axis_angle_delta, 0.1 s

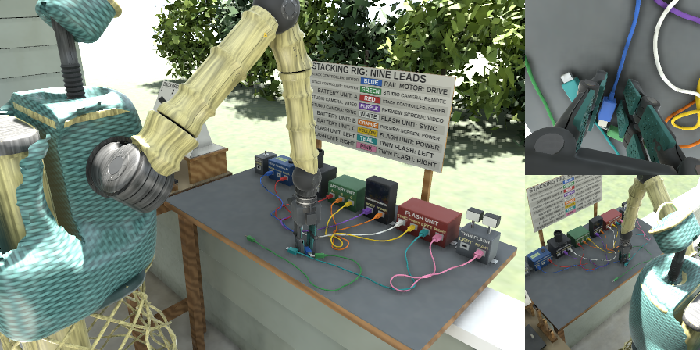R 559 -311 20, 0 0 -100, 87 -49 0, 25. Base. Camera -338 -1051 739, 64 67 -38, 71 -70 -2

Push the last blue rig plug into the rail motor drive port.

position: 0.0 0.0 0.1; gripper: 0.0
base: 0.0 0.0 0.0
